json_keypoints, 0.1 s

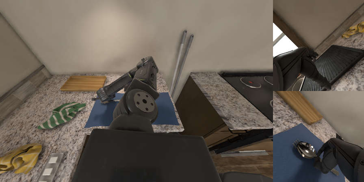R 298 -517 937, 0 0 -100, 13 -99 0, 0, tips 15 31 91, 16 44 92, 5 38 54, -8 35 49, -18 35 44. L 419 229 1023, 52 -1 -85, -85 0 -52, 81, tips 13 10 103, 18 -89 104, 3 -90 105, -11 -90 102, -24 -88 86. Base. Head -86 46. Camera 57 -82 1512, 5 -69 -72, -100 -7 0
{"right": {"points": [297.4, -517.1, 1056.5, 296.3, -506.9, 936.6, 298.9, -526.7, 936.5], "thumb": [14.6, 30.8, 90.6], "index": [15.8, 43.8, 91.7], "middle": [5.4, 37.5, 54.2], "ring": [-8.0, 35.1, 48.6], "little": [-18.2, 35.0, 44.1]}, "left": {"points": [355.7, 230.0, 1124.8, 375.8, 229.2, 996.3, 461.4, 229.4, 1049.0], "thumb": [12.7, 10.3, 103.3], "index": [17.7, -89.0, 104.3], "middle": [3.3, -89.5, 105.3], "ring": [-10.5, -90.1, 102.1], "little": [-23.6, -87.9, 85.7]}, "base": [0.0, 0.0, 0.000], "head": [-1.498, 0.801]}

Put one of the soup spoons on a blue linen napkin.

{"right": {"points": [296.9, -516.9, 1052.8, 295.9, -506.7, 932.8, 298.5, -526.5, 932.8], "thumb": [15.0, 35.3, 88.4], "index": [16.4, 41.0, 89.7], "middle": [5.4, 37.6, 54.2], "ring": [-8.0, 35.2, 48.4], "little": [-17.9, 34.2, 44.6]}, "left": {"points": [355.6, 230.1, 1125.0, 375.8, 229.3, 996.5, 461.4, 229.5, 1049.2]}, "base": [-0.1, 0.0, 0.000]}
